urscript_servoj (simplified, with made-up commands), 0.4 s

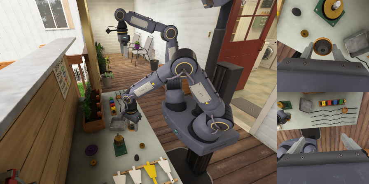R joints -55 15 -72 60 -5 110 -17, 391 -335 484, 0 0 -100, 0 -100 0, 110. L joints -38 48 -9 93 -14 51 73, 441 -24 114, 0 0 -100, 52 -85 0, 56. Torso joints 568. Base. Camera 568 536 690, -26 -83 -50, -95 31 -3
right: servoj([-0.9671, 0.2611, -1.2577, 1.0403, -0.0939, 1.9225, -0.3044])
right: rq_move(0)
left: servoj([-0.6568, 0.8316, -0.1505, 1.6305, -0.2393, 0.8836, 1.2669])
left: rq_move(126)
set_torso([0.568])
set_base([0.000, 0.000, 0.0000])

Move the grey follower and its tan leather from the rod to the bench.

right: servoj([-0.9681, 0.2604, -1.2579, 1.0409, -0.0945, 1.9222, -0.3040])
left: servoj([-0.6349, 0.9128, -0.0982, 1.7073, -0.3226, 0.7443, 1.0926])
left: rq_move(140)
